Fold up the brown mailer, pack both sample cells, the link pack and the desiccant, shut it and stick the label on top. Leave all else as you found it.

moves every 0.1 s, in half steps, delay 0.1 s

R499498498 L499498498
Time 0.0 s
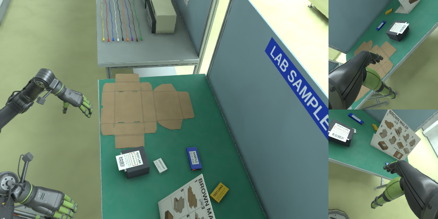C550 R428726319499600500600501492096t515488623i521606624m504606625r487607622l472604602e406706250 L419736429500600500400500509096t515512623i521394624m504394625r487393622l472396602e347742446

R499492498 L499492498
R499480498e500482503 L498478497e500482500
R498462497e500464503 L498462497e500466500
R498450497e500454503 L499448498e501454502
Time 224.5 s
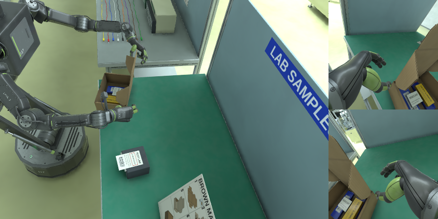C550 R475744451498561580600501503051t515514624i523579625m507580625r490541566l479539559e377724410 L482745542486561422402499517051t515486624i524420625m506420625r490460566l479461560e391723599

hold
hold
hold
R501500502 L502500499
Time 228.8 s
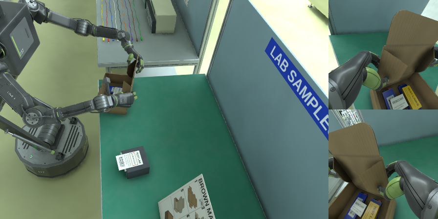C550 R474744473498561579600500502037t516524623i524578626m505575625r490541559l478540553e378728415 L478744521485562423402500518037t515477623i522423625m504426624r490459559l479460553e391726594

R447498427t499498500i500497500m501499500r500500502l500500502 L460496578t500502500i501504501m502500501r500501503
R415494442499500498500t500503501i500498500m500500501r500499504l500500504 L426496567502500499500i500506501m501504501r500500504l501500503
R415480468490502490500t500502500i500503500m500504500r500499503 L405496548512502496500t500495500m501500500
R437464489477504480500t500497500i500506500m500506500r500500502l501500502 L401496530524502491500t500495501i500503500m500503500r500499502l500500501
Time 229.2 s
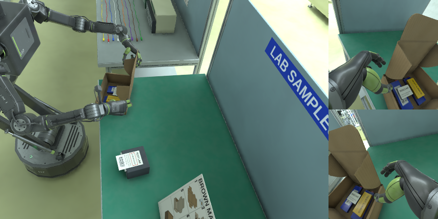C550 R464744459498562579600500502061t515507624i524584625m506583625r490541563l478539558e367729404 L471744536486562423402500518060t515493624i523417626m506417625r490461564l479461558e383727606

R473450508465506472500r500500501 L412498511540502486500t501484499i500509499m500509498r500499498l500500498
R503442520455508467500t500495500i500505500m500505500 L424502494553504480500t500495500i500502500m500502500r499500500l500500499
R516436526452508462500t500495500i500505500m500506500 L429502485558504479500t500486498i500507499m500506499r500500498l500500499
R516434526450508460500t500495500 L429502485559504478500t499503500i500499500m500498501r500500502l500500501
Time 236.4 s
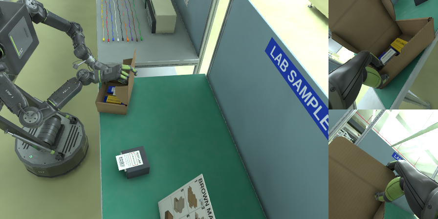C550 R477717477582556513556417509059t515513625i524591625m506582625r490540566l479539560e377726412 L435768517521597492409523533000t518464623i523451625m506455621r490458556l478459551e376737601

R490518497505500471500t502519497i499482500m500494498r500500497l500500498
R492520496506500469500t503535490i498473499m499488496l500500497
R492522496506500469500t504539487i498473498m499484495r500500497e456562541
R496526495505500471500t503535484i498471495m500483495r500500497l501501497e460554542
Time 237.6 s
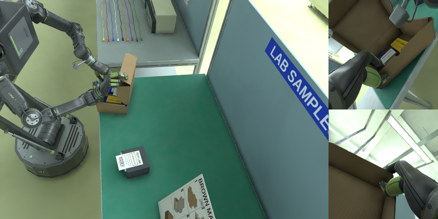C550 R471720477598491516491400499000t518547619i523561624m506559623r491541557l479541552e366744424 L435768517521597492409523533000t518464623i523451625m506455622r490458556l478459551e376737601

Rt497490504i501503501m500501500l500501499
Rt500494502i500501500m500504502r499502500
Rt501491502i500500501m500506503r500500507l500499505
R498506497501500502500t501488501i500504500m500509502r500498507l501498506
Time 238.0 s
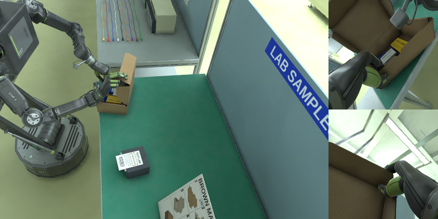C550 R471720477598490516490401499013t515536623i524566625m506561624r490542556l478542551e367744425 L435768517521597492409523533000t518464623i523451625m506455622r490458556l478459551e376737601

R479514499499500506500r500499505
R462522500497500510500t500490500i499507500m500508500r500500502l500500502
R454524503497500512500i499505500r500500502l500500502
R457526504498500514500t500491500i499508500m500508500r500500502
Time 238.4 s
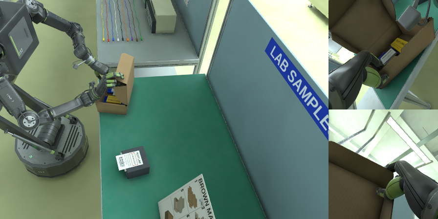C550 R465723477599495516495400500034t515523624i524574626m506571625r490541563l478540557e363746423 L435768517521597492409523533000t518464623i523451625m506455622r490458556l478459551e376737601

R467532501499500518500t500492500i499508499m500508500r500500502
R479536499496502524500t500491500i500509499m500508500r500500502l500500501
R490540497495502529500t500491500i500510499m500509499
R499542496495500532500t500491500i500508500m500507499l500499501
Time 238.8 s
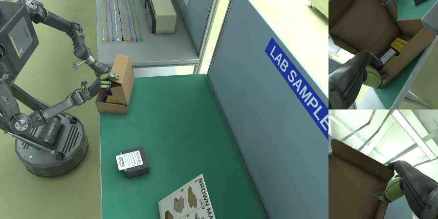C550 R458729477598509515509400501059t515513624i523588625m506586626r490541566l478540559e353749420 L435768517521597492409523533000t518464622i523451625m506455622r490458556l478459551e376737601

R509538495495500535500m500502499
R513532497497500531500i500497501e480514516
R512522498498498517500i500493501m500492500l501500500e489510512
R507514499i500491501m500489501
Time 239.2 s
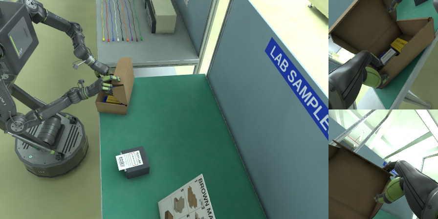C550 R458734477595529515528404504077t515506624i523597624m506598624r490541566l478539560e348752422 L435768517521597492409523533000t518464622i523451625m506455622r490458556l478459551e376737601

R507512499498500504500i500490501m500487501
Ri500489501m500486500
Ri500490501m500485500
Ri500491501m500485500
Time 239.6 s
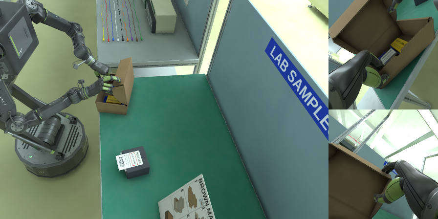C550 R459735477595529515529404505072t515506624i524591625m506595625r490541566l479539560e348752422 L435768517521597492409523533000t518464622i523451625m506455622r490458556l478459551e376737601

R497502500499500511500i499492501m500485500
R484484500499500521500i499493500m500485499
R473466498498500527500i500496500e511472453
R464452500495500532500i500501500m500493499e536446430
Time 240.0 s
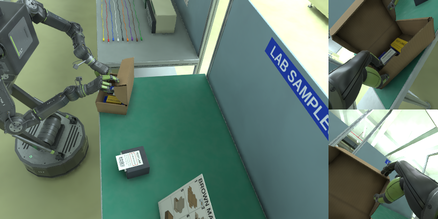C550 R456732477592538515537407505063t515506624i523583626m506583625r490541566l479539560e346752421 L435768517521597492409523533000t518464622i523451625m506455622r490458556l478459551e376737601

R463440502494502538500t500498500i501506500m500498500e555436438
R478424510495506545500i500507500m500501500e590434472
R497412518494510553500t500501500i500502499e625428513
R523412533493510559500t500497501i500504500m500509501e650420559
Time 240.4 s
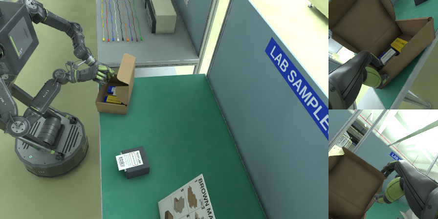C550 R449719478577563510562422507066t515504624i524589626m506581625r490541566l479539560e358740410 L435768517521597492409523533000t518464622i523451625m506455622r490458556l478459551e376737601

R549420545495512561500t500500501i500501500m500507500e654408597
R568432553496514559500t500494500i500507500m500512500e638398618
R579446557497516557500e610384612
R584464548500514548500t500494499i500505500m500507500e579374580
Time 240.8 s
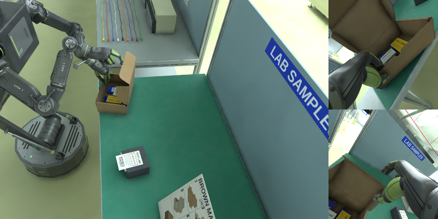C550 R458704488544590502590456502076t515501625i524593625m506592625r490541566l479539560e389722428 L435768517521597492409523533000t518464623i523451625m506455621r490458556l478459551e376737601

R590482526500514536500e550392553
R594498502502512524500i500502500m500502500e529422543
R595512491502510516500t500499500
R578516486502508509500
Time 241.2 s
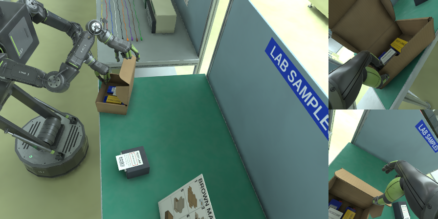C550 R476701493520598498598480494085t515497624i524597625m507597625r490541566l479539560e402699442 L435768517521597492409523533000t518464623i523451625m506455621r490458556l478459551e376737601

R542512489
hold
hold
R503504495502502499500
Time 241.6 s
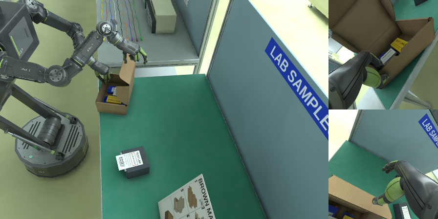C550 R483703492517599498598483492086t515497624i524597625m507597625r490541566l479539560e403694447 L435768517521597492409523533000t518464623i523451625m506455621r490458556l478459551e376737601

hold
hold
hold
R489516493501498504500t500501500i500499500m500499500
R475532492501498507500
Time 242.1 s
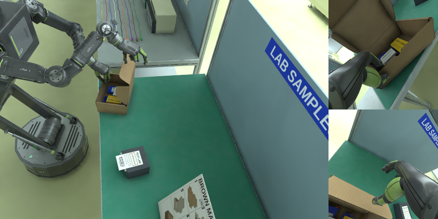C550 R483703492517598499598483491086t515497624i524597625m507597625r490541566l479539560e403695447 L435768517521597492409523533000t518464623i523451625m506455621r490458556l478459551e376737601

R467536493i500499500
R463530499
R463526502
R463524502
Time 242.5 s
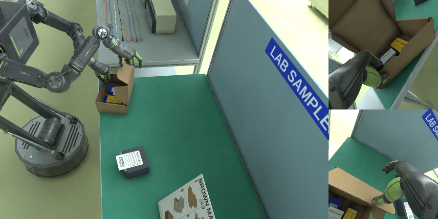C550 R476709492515599499599485492083t515498624i524596625m507596625r490541566l479539560e401701443 L435768517521597492409523533000t518464623i523451625m506455621r490458556l478459551e376737601

R463524502
R462526500e491514476
R463528502e492506471
R464530500i500499500m500499500e491512476
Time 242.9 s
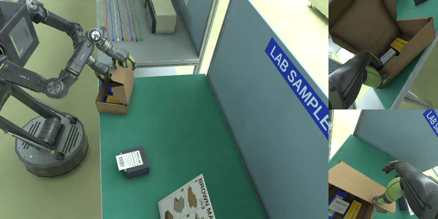C550 R467714492515599499599485492083t515499624i524596625m507596625r490541566l479539560e399707439 L435768517521597492409523533000t518464623i523451625m506455621r490458556l478459551e376737601

R470534501e490520485
R477536500t500504500m500496500
R483540501t501509501i500496501r500500499l500500499
R489544499r500500498l500500498
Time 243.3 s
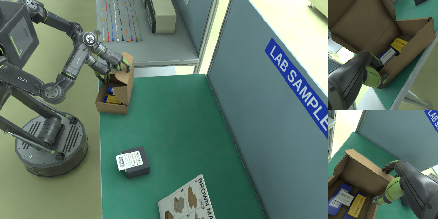C550 R460720493515599499598485492082t515499624i524596625m507596625r490541566l479539560e397710435 L435768517521597492409523533000t518464623i523451625m506455621r490458556l478459551e376737601

R493542498500500503500r500500497
R493546498499500506500t500502500
R498548497498500507500
R500552497499500508500r500500499
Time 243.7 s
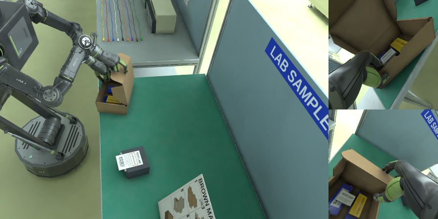C550 R458723493521598499597479492075t516507625i524596625m506596623r490541564l479539558e395714433 L435768517522597492409523533000t518463622i523451625m506455622r490458556l478459551e376737601

R502550496
Ri500494501
hold
hold
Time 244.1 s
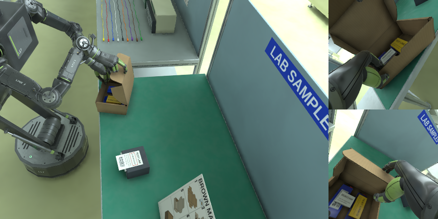C550 R457723493525597499596475492076t515507625i523598625m506597623r490541563l479539557e394715432 L435768517522597492409523533000t518463622i523451625m506455622r490458556l478459551e376737601

hold
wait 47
R502512496
R500478497l500501499
R510446497500500513500
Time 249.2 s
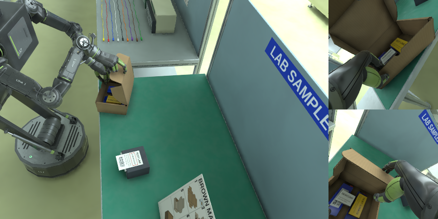C550 R457723493522598499597478492074t515507625i524596625m507595624r490541563l479539557e394715432 L435768517521597492409523533000t518464622i523451625m506455622r490458556l478459551e376737601

R517422496
R529424498t500498500i500499500r500500501l500500501e523438513
R545438495t500495500i500502500m500502500r500500502e520430502
R563462493t500492499l500500502e515444506
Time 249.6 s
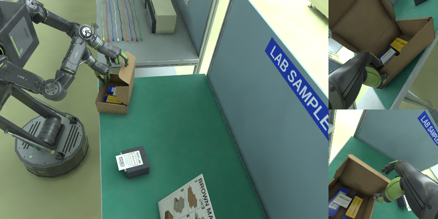C550 R461708493518598499598482492071t515506625i523592626m507592625r490541563l478540557e399705436 L435768517521597492409523533000t518464622i523451625m506455621r490458556l478459551e376737601

R577486490500500503500t500493499i500503499m500504500r500500502e512462518
R582496491
R578496492501500502500l501499501
R549498494i500501500
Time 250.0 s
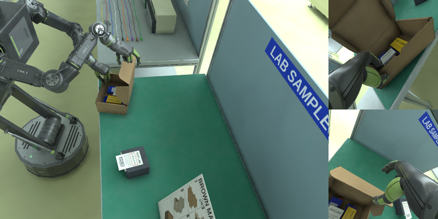C550 R477705492516599498598484492082t515499624i523595625m507596625r490541566l478540559e402695439 L435768517521597492409523533000t518464623i523451625m506455621r490458556l478459551e376737601

hold
R505502496
R502502496500500500500
hold
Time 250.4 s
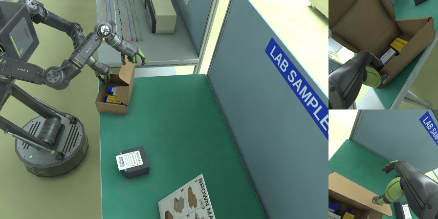C550 R481704491516599499598484492083t515498624i524596625m507596625r490540566l479539559e403693442 L435768517521597492409523533000t518464622i523451625m506455621r490458556l478459551e376737601

R502504499
R502518499501500502500
R499534498500500503500
R488536497500500503500
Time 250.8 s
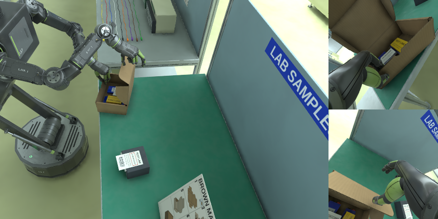C550 R480707491515599499599485492083t515498624i524596625m507596625r490540566l479539559e403694442 L435768517521597492409523533000t518464622i523451625m506455621r490458556l478459551e376737601

R474530500
R467524501
R466524502t499499500
R466526502
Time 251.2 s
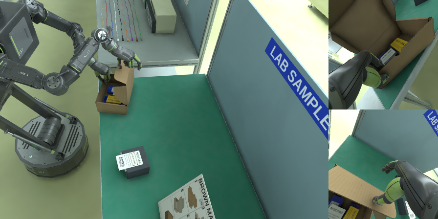C550 R474713492514599499599486492083t515499624i524596625m507596625r490540566l479539559e401699439 L435768517521597492409523533000t518464622i523451625m506455621r490458556l478459551e376737601

R467530501
R472532500
R477534500t500498500
R487522500
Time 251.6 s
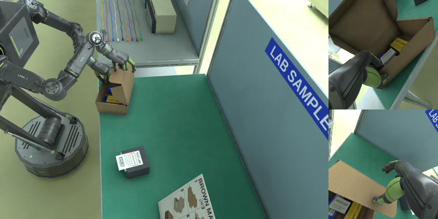C550 R468719492514599499599486492082t515499624i524596625m507596625r490540566l479539559e399705436 L435768517521597492409523533000t518464622i523451625m506455621r490458556l478459551e376737601

hold
R502502499
hold
R503504498501500502500t500501500i500498500m500499500
R506506498502500512500i500499500
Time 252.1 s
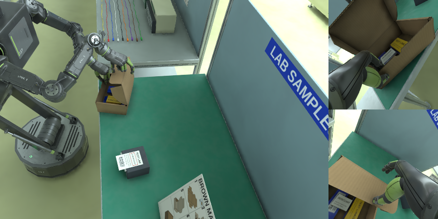C550 R466720493514599499599486492084t515498624i524596625m507596625r490540566l479539559e398707435 L435768517521597492409523533000t518464622i523451625m506455621r490458556l478459551e376737601

R509510498502500522500i500499500
R509512498503500526500t500506501i500497501m500497500
R507512497502500524500t501514501i500493501m500493500r500500497l500500498
R503510498501500517500t502528499i499486500m499486499l500500497
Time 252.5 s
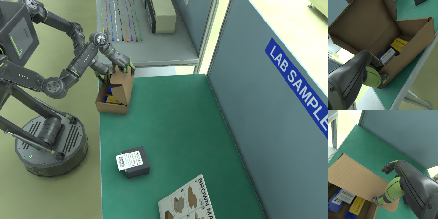C550 R467722492498600500600502492077t515501625i523593626m507594625r490540566l479539559e400704439 L435768517521597492409523533000t518464622i523451625m506455621r490458556l478459551e376737601

R500506497502500509500t502531497i499484500m499485499r500500497l501500497
R499504498501500504500t503535492i499480498m499481497r500500497l501501497e502494499
R497504500501500504500t499487500i501501500m501500501r500500502l500500502
R496504498501500504500t498475501i501506499m501506501r500500502
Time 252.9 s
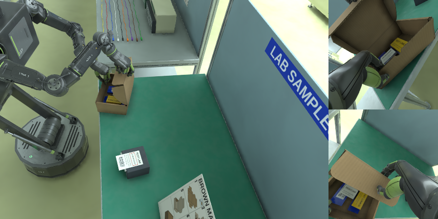C550 R466723493491600501599509492027t517534622i523576626m506576624r490540562l479540556e401703440 L435768517521597492409523533000t518464622i523451625m506455621r490458556l478459551e376737601

R496504498501500504500i501505500m501505502r500499503l500500503
R496504498499500506500t499484499r500500502l500500502
R497504500t500499500i500499500m500499500e502490496
Rt501515500i500496500m500496499r500501499l500500499
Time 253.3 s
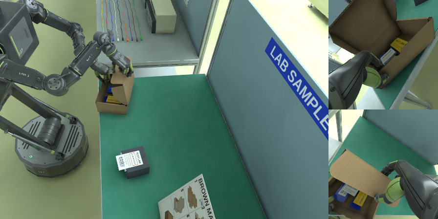C550 R465724493487599501599513492062t514505624i524581625m507582626r490540565l479539559e401702441 L435768517521597492409523533000t518464622i523451625m506455621r490458556l478459551e376737601

R500502497t502531497i499490499m499490497r500500497l500500497
R498506497499500493500t504544490i498482497m499482495l501500497
R493510498499500486500t504538488i498482497m499483495r500500497l501501497
R490512497499500483500t502521493i499487498m500489498r500500497
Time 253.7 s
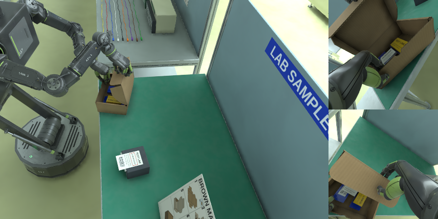C550 R464724493490600501599510492022t516535621i523572624m506572623r490540563l479539557e401702439 L435768517521597492409523533000t518464622i523451625m506455621r490458556l478459551e376737601

R490514497499500483500t501507498i500492499r500500498l500500499
R490516497499500483500t500498501i500499500m500499500r500500501l500499501
R492516499499500486500t499494501i500504500m500504500
R496514498500500490500t499492501i500507500m500507500
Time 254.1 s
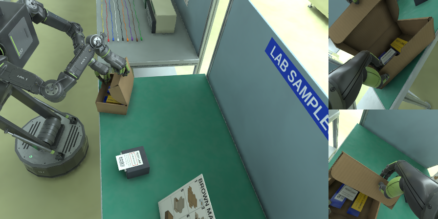C550 R462725493503600500600497492014t516540619i523569624m506568623r490540562l479539556e399706435 L435768517521597492409523533000t518464622i523451625m506455622r490458556l478459551e376737601

Rt500492502i500507500m500507500r500500501
R503510498
hold
hold
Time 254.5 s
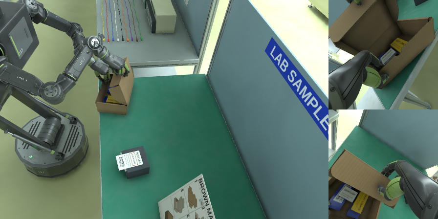C550 R461727493506600500599494492030t516532621i523577624m506576623r491540563l479539557e398708434 L435768517521597492409523533000t518464622i523451625m506455621r490458556l478459551e376737601

hold
R489518499499500506500t500490504i501498501m500498503r500500503l500500503
R476532499500500510500t499484504i501500501m500500503r500500502l500500502
R472540500500500510500t500482503r500500502l500500502
R477540500501500507500t500484500i500503500m500504500r499500501l500500501
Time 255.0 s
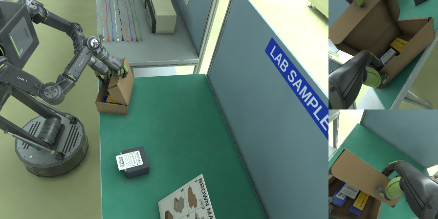C550 R459729493503600500600497492039t515523624i523577625m506577625r491540565l479539559e397709433 L435768517521597492409523533000t518464622i523451625m506455621r490458556l478459551e376737601

R480538501t500489500i500504500
R483534498500502503500m501503500r500500501
R490524497t500499500
Rt500505500i500498500m500498500
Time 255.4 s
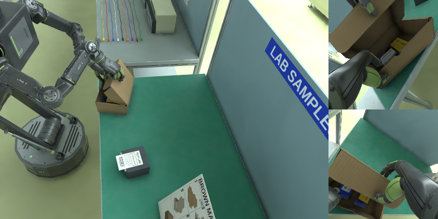C550 R453736494500600500600500492060t515505625i524580625m506580626r490540565l478539559e395714432 L435768517521597492409523533000t518464622i523451625m506455621r490458556l478459551e376737601

Rt501512500i500496500m499496499r500501499l501501498
Ri500496500r500501498
Rr500500497l501500497
Rt500508500i500497500m500497500r500500497l500500498
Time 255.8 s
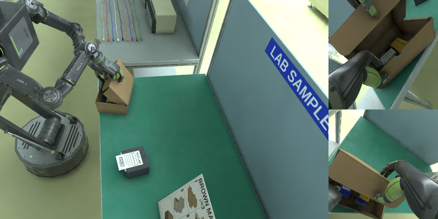C550 R453737494500600500600500492056t515508625i524579625m506579625r490541564l479540558e395714432 L435768517521597492409523533000t518464622i523451625m506455621r490458556l478459551e376737601

Ri500496500m500496500l500500498
Lt503463480i493521489m498513492r500499499
R502504499501500502500r499501499l500501499 L496524501t501481493i497510496m499507497
L496510501t500501500i500499500m499500500r500501500
